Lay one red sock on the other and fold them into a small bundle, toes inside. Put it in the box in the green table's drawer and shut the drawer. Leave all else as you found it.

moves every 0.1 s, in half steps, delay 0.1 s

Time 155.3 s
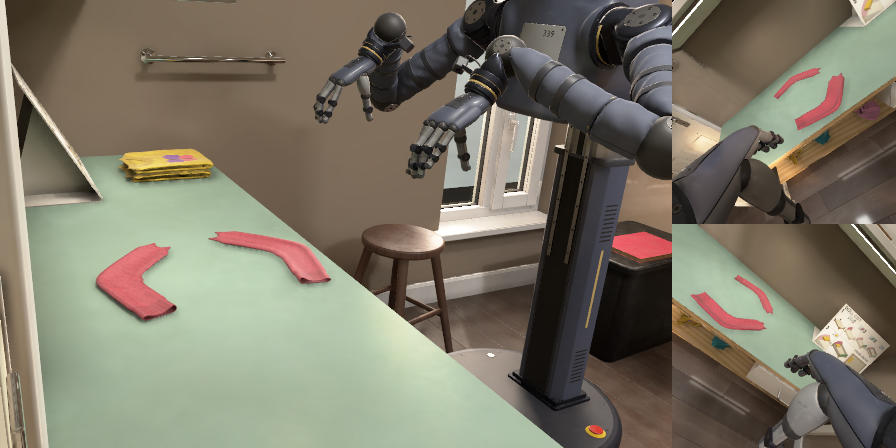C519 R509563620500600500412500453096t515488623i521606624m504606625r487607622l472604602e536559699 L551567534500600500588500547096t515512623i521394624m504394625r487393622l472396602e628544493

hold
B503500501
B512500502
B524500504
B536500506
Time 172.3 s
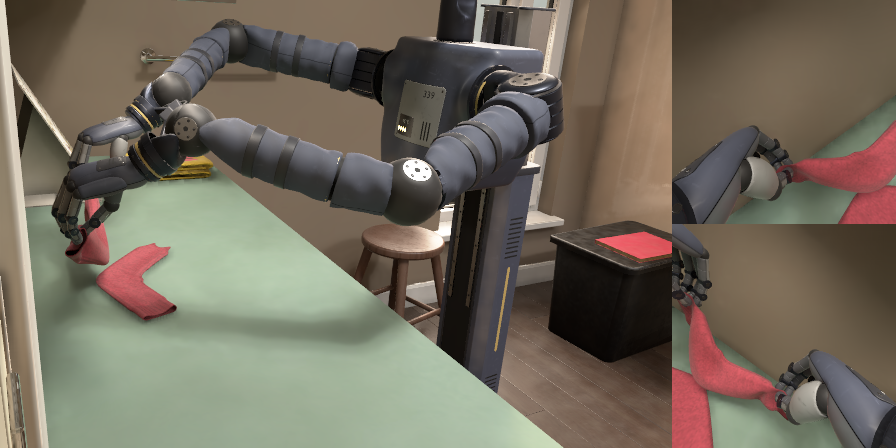C519 R395584527478595480418471451000t516544622i521558625m504557625r488553622l473555609e441527627 L411584471468594509591528532000t517456622i521442625m504444624r488448622l473446609e527560471

R488498495 L482502491
L496502498
hold
hold
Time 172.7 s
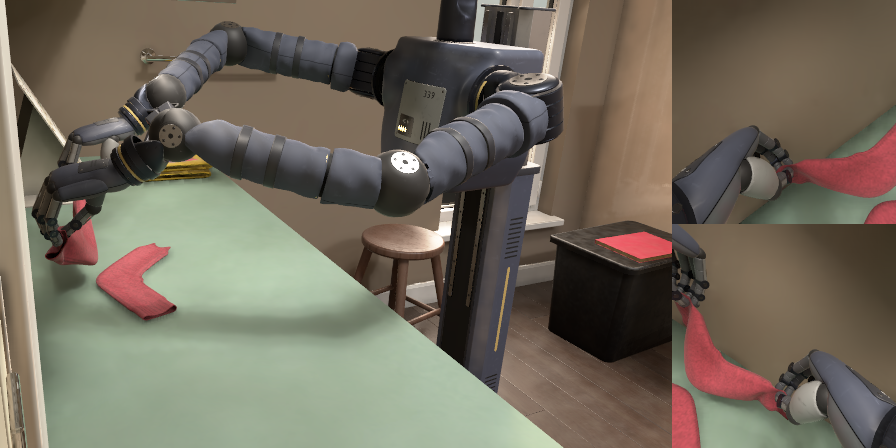C519 R393584526477595480417469453000t516544622i521558625m504557625r488553622l473554609e441527625 L408584470467594508591529530000t517456622i521442625m504444624r488448622l473446609e525559473

hold
hold
hold
hold
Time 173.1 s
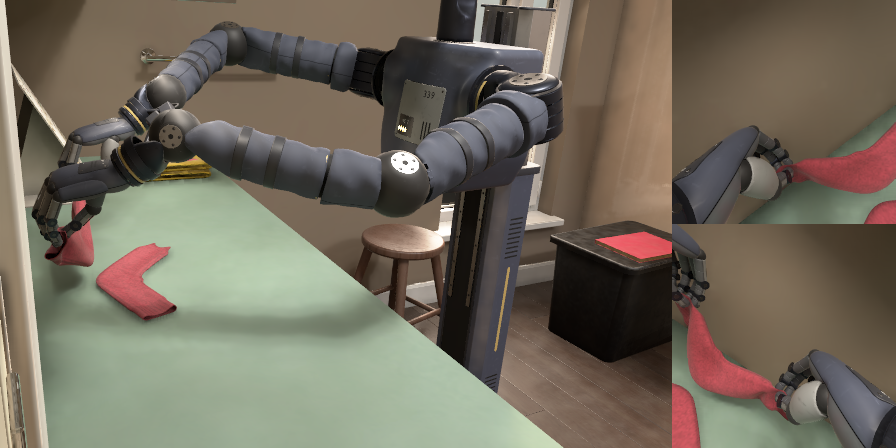C519 R393584526477595480417469453000t516544622i521558625m504557625r488553622l473554609e441527625 L408584470467594508591530530000t517456622i521442625m504444624r488448622l473446609e526559473

hold
R504516502494510499500 L504516502501504502500
R511536504489522496500 L510534502501508502500
R519552505485532494500e497532490 L517552502501512502500
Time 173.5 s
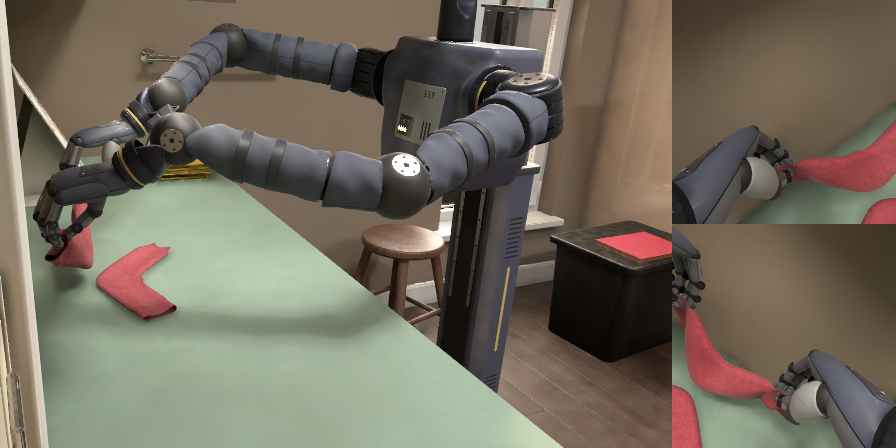C519 R394588527476595478414469460000t516544622i521558625m504556625r488553622l473554609e440530625 L409587470466594510591530528000t517456622i521442625m504444624r488448622l473446609e527562473

R528556505484534493500i499491497 L527556504503514500500
R542552510492524484500 L542554507504508489500
R553542513503510472500 L553540513506504476500
R560532516507502468500 L561530517509502470500
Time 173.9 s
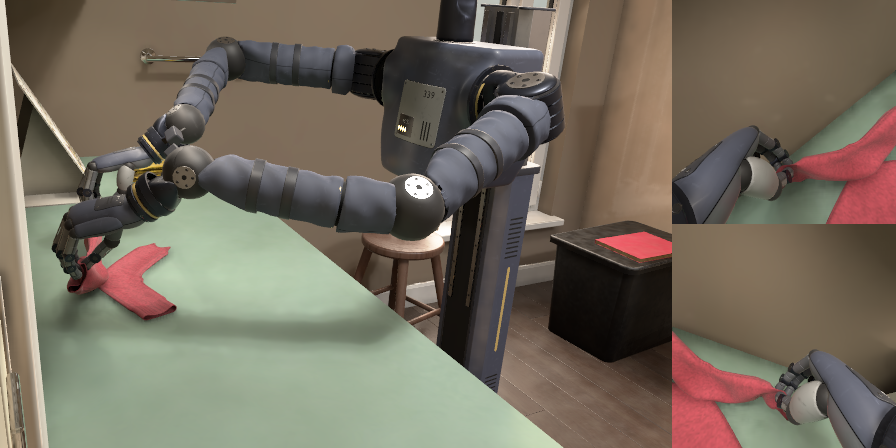C519 R403598529484596476405478478000t516544622i521558625m504556625r488553622l473554609e440536624 L417598472474596514595522523000t517456622i521442625m504444624r488448622l473446609e532567470

R561528514509500470500 L562528516507500468500
R553528513506500476500i500490497m500496498r500499500e501496504 L554528512507500474500e508500491
R543526511504498483500 L545528510504500483500e521504485
R536528509502500490500t501511496 L536528509502500490500
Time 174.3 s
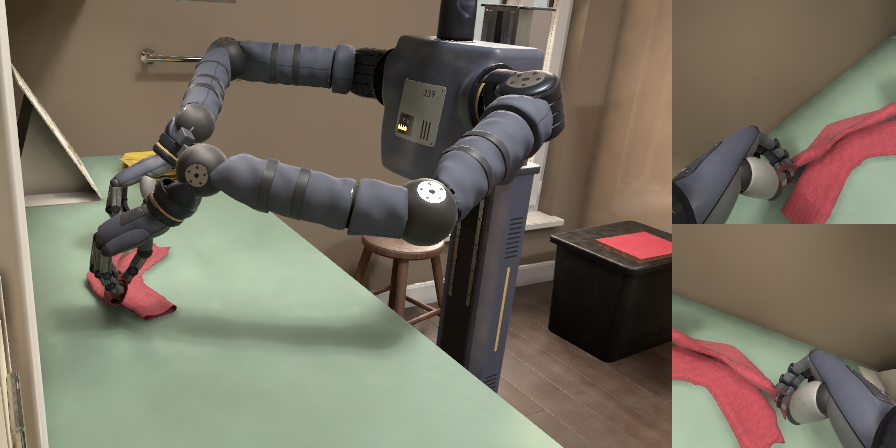C519 R415604532501598480403496477000t516544622i522557625m504556625r488552622l473554609e440536625 L429604475492598519597504523000t517456622i521442625m504444624r488448622l473446609e537568467

R533530509502500496500 L530530509
R526526507 L526526507
R524526506m500496498l500499500 L524526504
R514516504 L514516501
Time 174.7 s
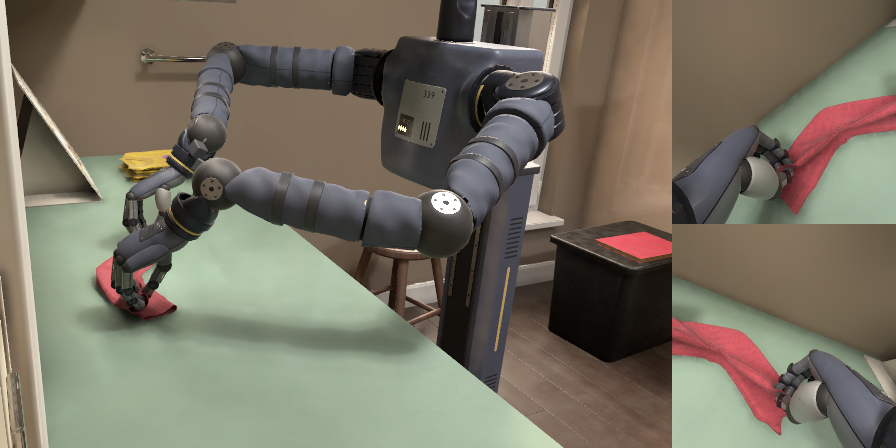C519 R421610533502598481403498477000t516544622i522557625m504556625r488552622l473554609e440539625 L436610476494598519597501523000t517456622i521442625m504444624r488448622l473446609e542571464

L504506502
R500500500
hold
hold
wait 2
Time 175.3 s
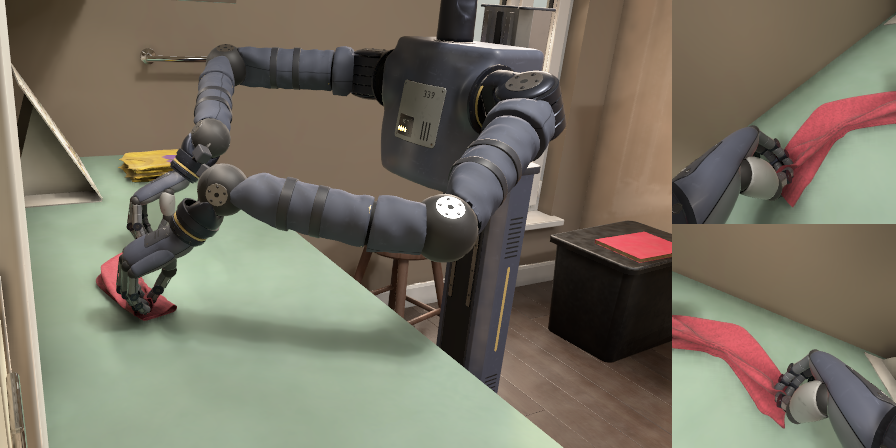C519 R422611533502598481403498477000t516544622i522557625m504556624r488552622l473553609e440539625 L436611476494598519597501523000t517456622i521442625m504444624r488448622l473446609e542572464

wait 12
Rt501509496i499492497m501497499r500501500l499502500 Lt500492497i499508497m500501499r500498500l499498500
Rt500496500i499502499m500506500r499510501l499509501 Lt499505500i499498499m500493500r499490501l499491501
Rt499480502i499515500m500515501r500517501l499517501 Lt498520503i500486501m500486501r500482501l499480501
Rt499473503i499519501m500519501r500519500l500520500 Lt498527503i500482501m500485501r500480500l499480500
Rt499478502i500516501m500515501 Lm500486501l499486499
Rr500510499l501510499 Lt500511500m500491500r500492499l501493499
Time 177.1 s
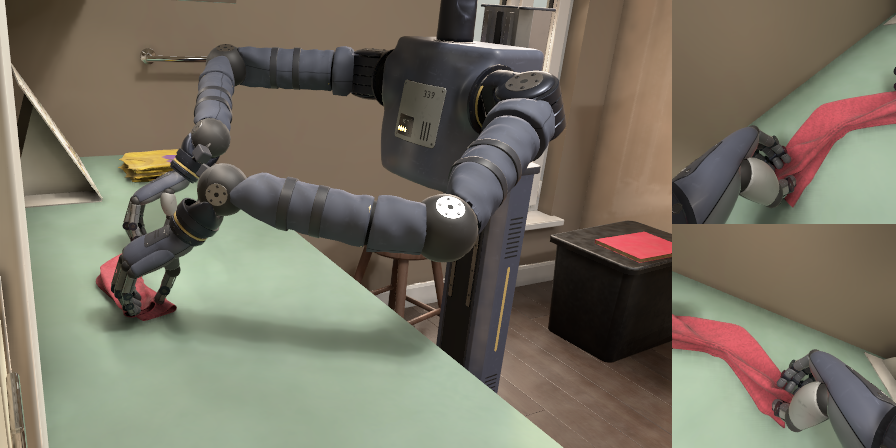C519 R422611533502598481403498477034t515523624i521573626m504572625r487570622l472572610e440539625 L436611476494598519597501523033t515477625i521427626m504430625r488428622l471426610e542572464

hold
Lr500498500
hold
hold
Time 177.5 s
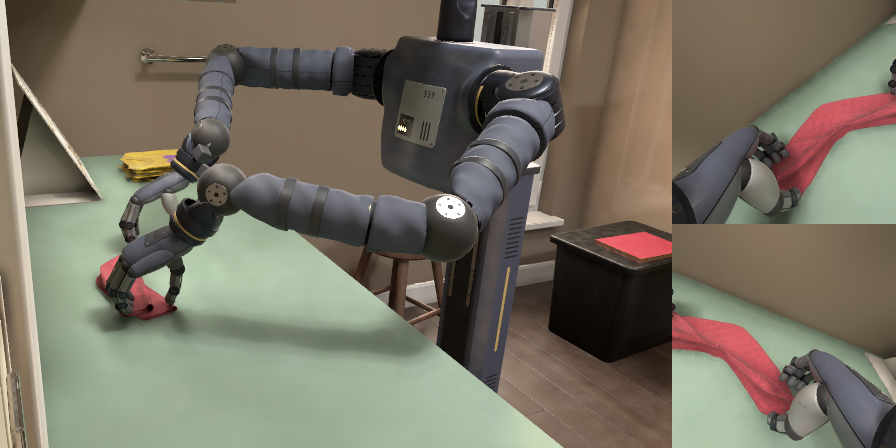C519 R422611533502598481403498477045t515517625i521577626m504577626r487578622l472579609e440539625 L436611476494598519597501523045t515483624i521424626m504423625r487423622l472421609e542572464

R500490503t500494500i500506500m500506500r500506500l500506500 L500490503t500507500i500493499m500494500r500493500l500493500
R502470512t500486500i500514500m500514500r500514500l500511500e501478514 L498474510t500515500i500485499m500485500r500485500l500485499e500496500
R502444527t500485500i500515500m500515500r500515500l500512499e503464532 L495454519t500515500i500485500m500485500r500485500l500486498e492482496
R503420547i500510499e508456556 L492438535498500501500e483474498
R506420573503496500500l500504498 L488440557492502499500e470472507
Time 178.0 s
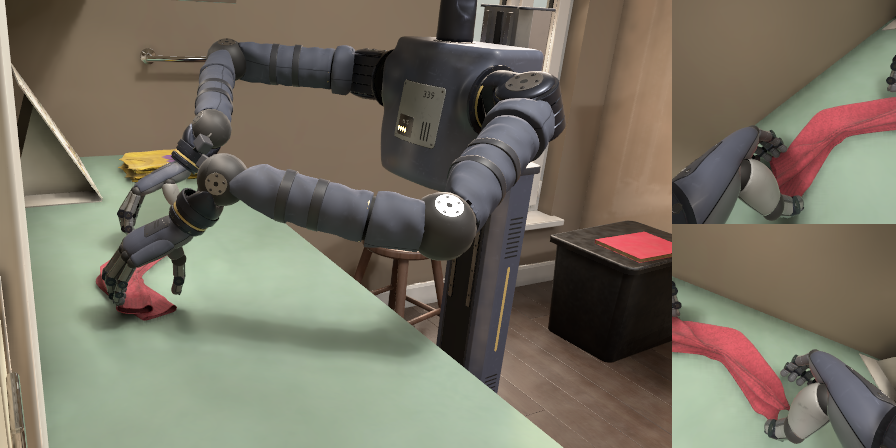C519 R422603537502598481403498477073t515503625i521591626m504591626r487592622l472592608e441533632 L435604479494598519597502523074t515497624i521409626m504409625r487408622l472406608e541569464

R508444600507492502500l500503499 L479462588478504495500e452478527
R509470620510490502500 L473486611466506494500e433478545
R508482626510490502500 L470496624464508494500
R511486626511488501500 L470500624464508494500
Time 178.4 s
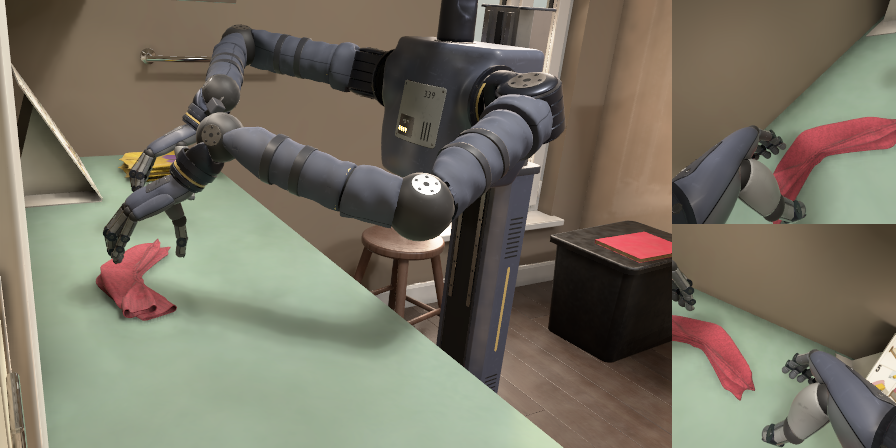C519 R424592559502599486404497472078t515500625i521593625m504593626r487594622l472594607e448530656 L431598498497600502598503520078t515500624i521407626m504407625r487407622l472405607e528564473

R511488626511488501500 L471502622464508494500
R511488626510490502500 L472506617464508494500e428474591
R511488626510490502500 L476510609465506495500e433454589
R510486624510490500500 L481518586473504496500e450454575
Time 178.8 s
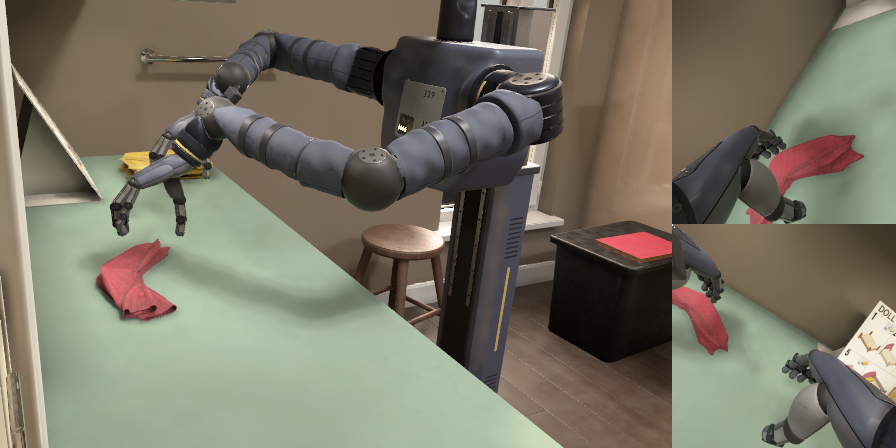C519 R426590586500600493407498464078t515500625i521593625m504593626r487594622l472595607e466535681 L425599522501597475599502513078t515500624i521407626m504407625r487407622l472405607e512558491

R509486620511490501500 L488528557486504499500
R509488605510490502500 L493538532
R508492579507492502500 L497546518500500500500
R505496550 L497548513
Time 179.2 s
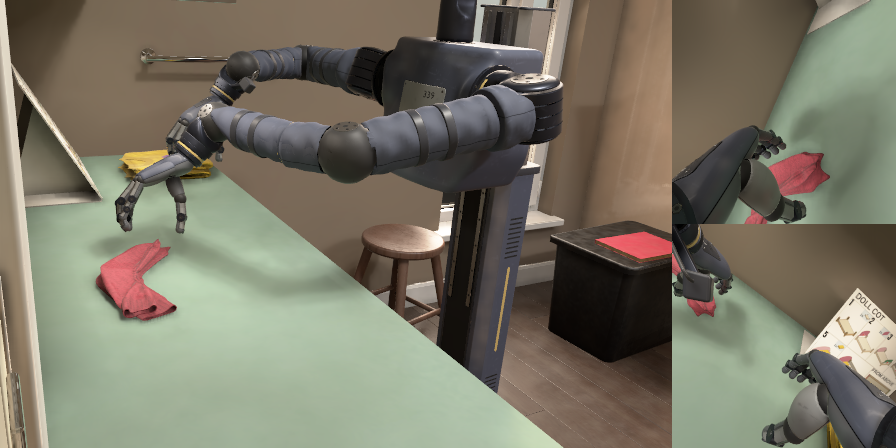C519 R428587611500600499409499457078t515500625i521593625m504593626r487594622l472595607e486543696 L422605533502594466599502511078t515500624i521407626m504407625r487407622l472405607e508557501

R501498523503498500500 L498546510
L498534507
R499500498502500499500
L500504500
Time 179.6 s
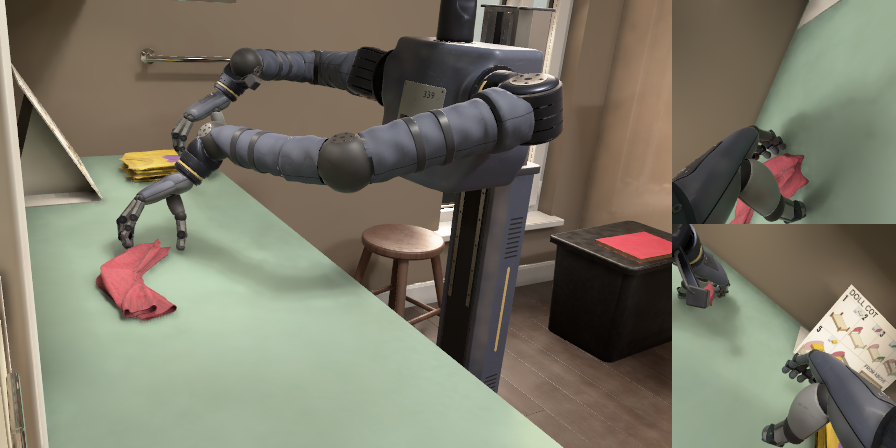C519 R428586615499600501410500456078t515500625i521593625m504593626r487594622l472595607e489544697 L422613535502594466599503512078t514500624i521407626m504407625r487407622l472405607e508561503

hold
hold
hold
Lt501494500i501504500m500505500r500504500l500504502
hold
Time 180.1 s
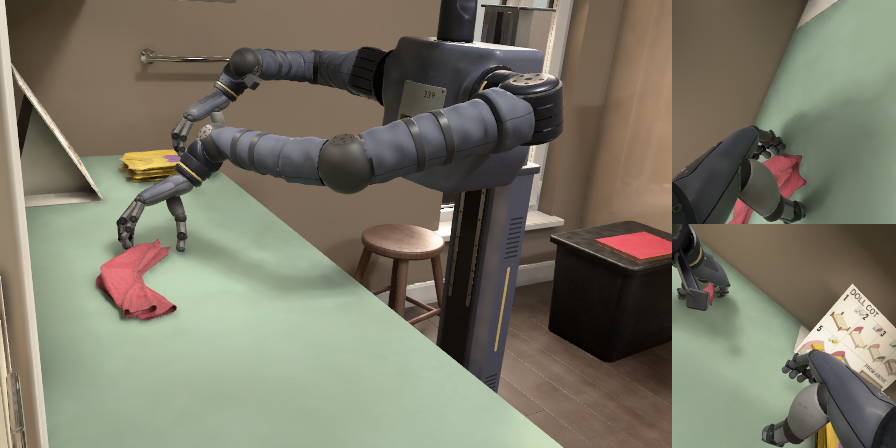C519 R428587615500600501410500456078t515500625i521593625m504593626r487594622l472595607e489544697 L422613535502594466599503512077t514500624i520407626m504408625r487407622l472406608e508561503

Lm500505500r500504500l500504501
Lt501494500i500505500m500505500r500504500l500507501
Lt501493500m500505500r500504500
Li500505500m500505500r500504500l500506500
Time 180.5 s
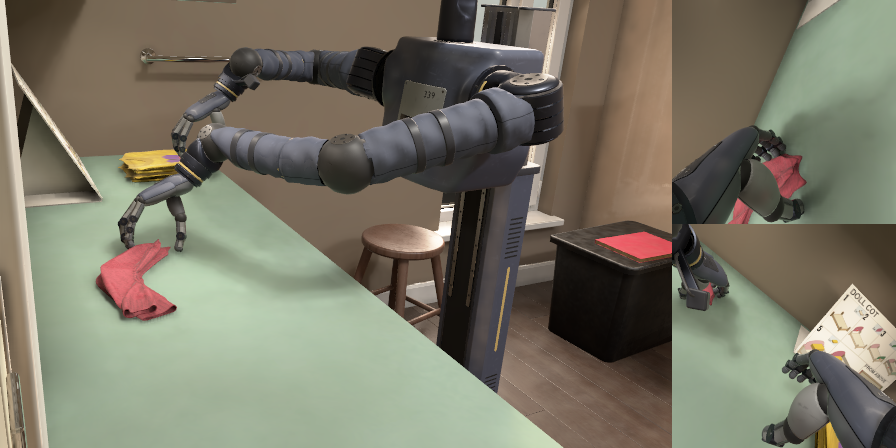C519 R428587615500600501410500456078t515500625i521593625m504593626r487594622l472595607e489544697 L422613535501594466599503512068t514495624i520410625m504415625r487413622l472415609e508561503

Lt501493500i501506500m500505500r500505500l500504500
Lm500505500r500505500l500504500
Lt501493501i501506500m500505500r500505500l500505500
Li500506501m500505500r500505500
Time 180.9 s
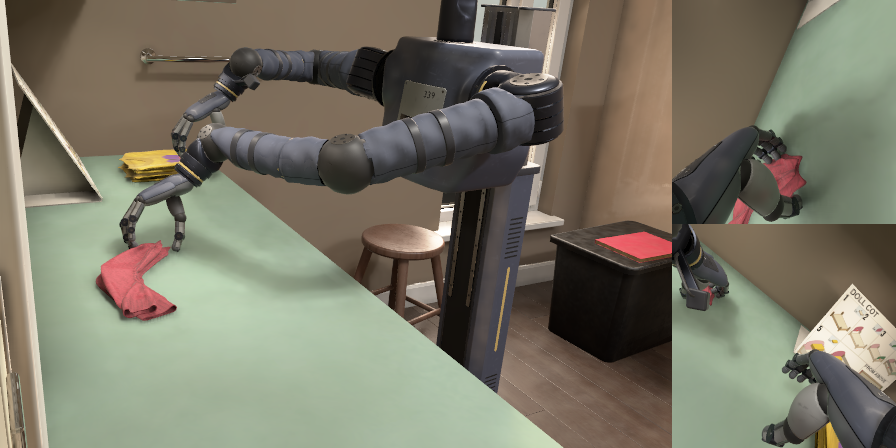C519 R428587615500600501410500456078t515500625i521593625m504593626r487594622l472595607e489544697 L422613535501594466599503512059t514491624i521412625m504421625r488419622l472421609e508561503

L502506499t501494500i500506500m500505500r500505500l500504500
L500506497i500505500m500505500r500505500l500505500
L500504497m500505500r500505500l500505500
Lt502495500i500505500m500505500r500506500l500505500
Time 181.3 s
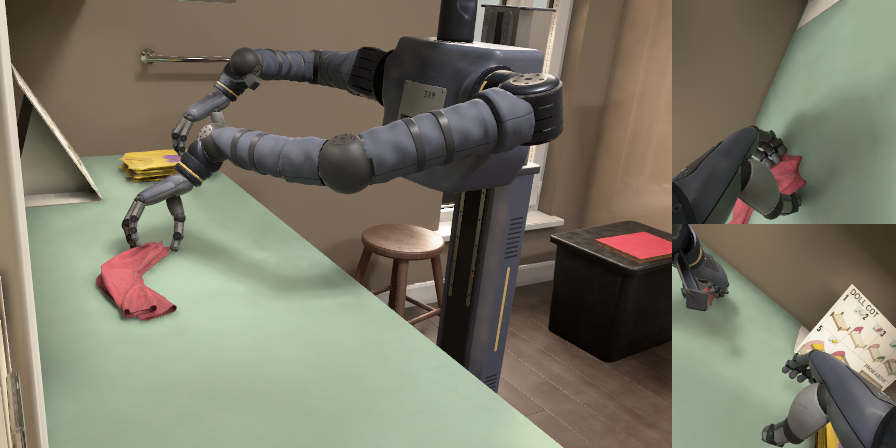C519 R428587615500600501410500456078t515500625i521593625m504593626r487594622l472595607e489544697 L422613535501594466599503511051t514488624i521415625m504427625r488425622l472427609e508561503

Lt501494500i500505500m500505500r500506500l500505500
Li500505500m500505500r500506500l500505500
Lt501494500i501505500m500505500r500506500l501505500
Lt501495500m500505500r500506500l501506500
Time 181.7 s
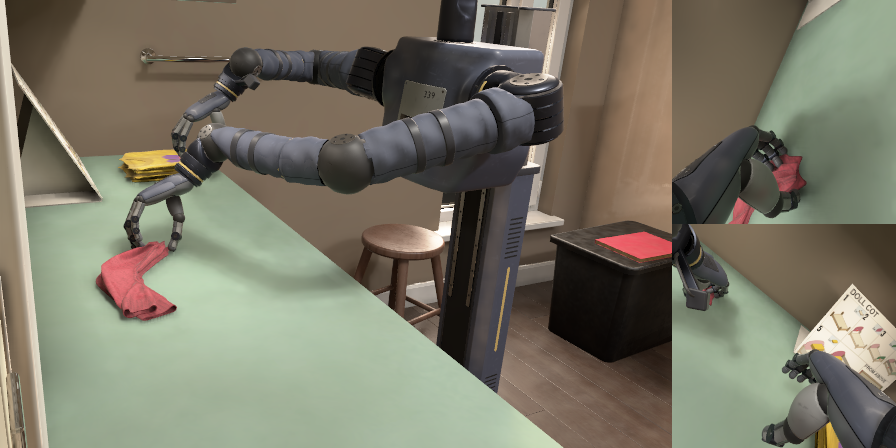C519 R428587615500600501410500456078t515500625i521593625m504593626r487594622l472595607e489544697 L422613535501594466599503511044t514484624i521417625m504434625r488433622l472433609e508561503

Lt501495500i500505500m500505500r500506500l500506500
Lt501495500i500505500m500505500r500506500l500505500
Lt501494500i500505500m500505500r500506500l500505500
Lt501494500i500505500m500505500r500506500l500505500
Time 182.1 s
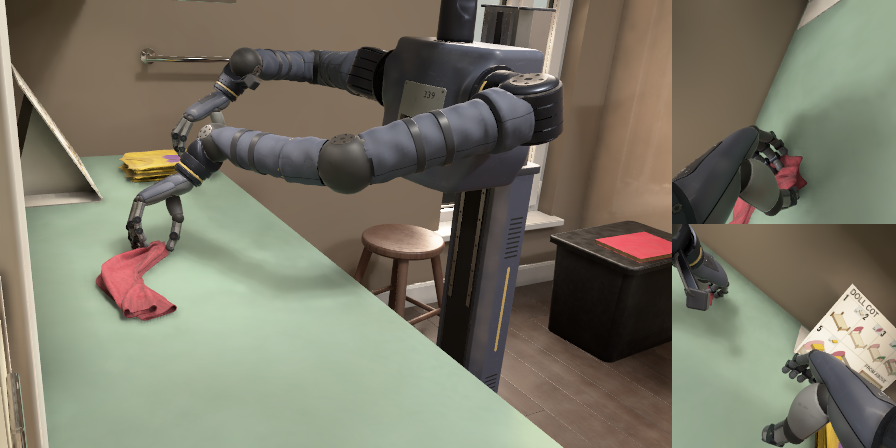C519 R428587615500600501410500456078t515500625i521593625m504593626r487594622l472595607e489544697 L422613535501594466599503512036t514480624i521418625m504440626r488440622l472440609e508561503

Lt501494500i501500500m500505500r500506500l500505500
Lt501493500m500506500r500506500l500506500
Lt501493500m500506500r500506499l500506500
Lt501492500m500506500r500506499l500506500
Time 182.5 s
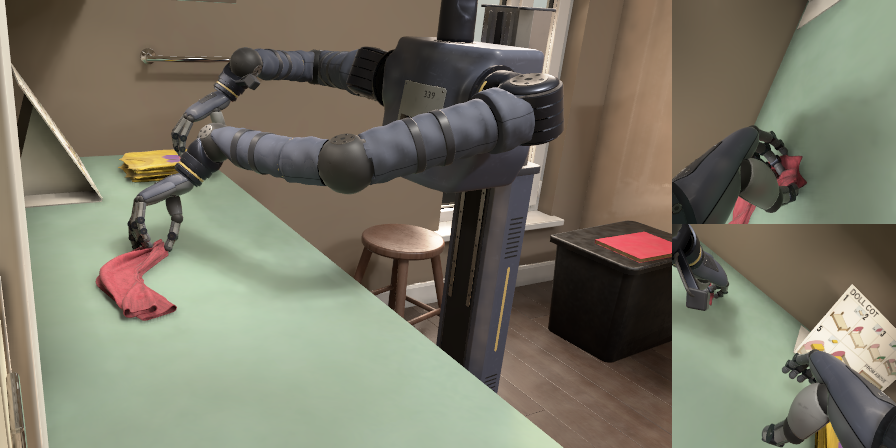C519 R428586615500600501410500456078t515500625i521593625m504593626r487594622l472595607e489544697 L422613535501594466599503512029t514476625i521418625m504447626r487448622l472447610e508561503

Lt501491499m500506499r500505500
L499502498t501491499m500505499
Lt501492499
Lt501494500
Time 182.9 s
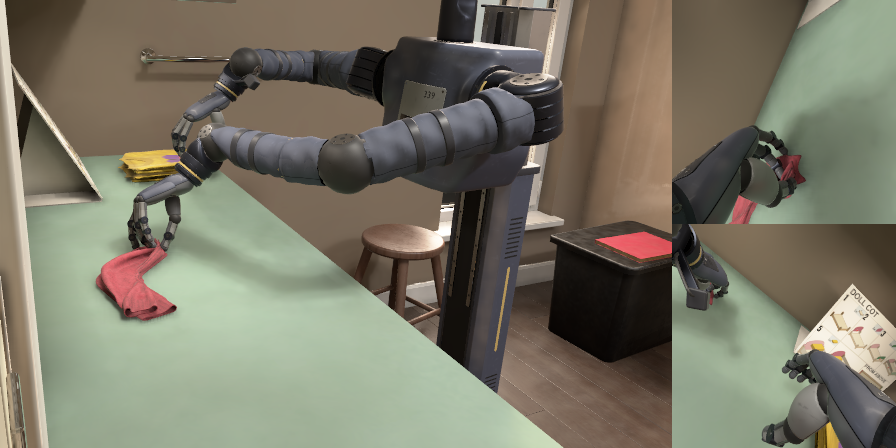C519 R428587615500600501410500456078t515500625i521593625m504593626r487594622l472595607e489544697 L422613535501594466599503512018t514468624i521418625m504452626r487453622l472451609e508561503

L502504499t501494500
Lt501493499
Lt501492499
Lt501492499
Lt501491499
L497502497t501493498i500502500r500489500l500494500
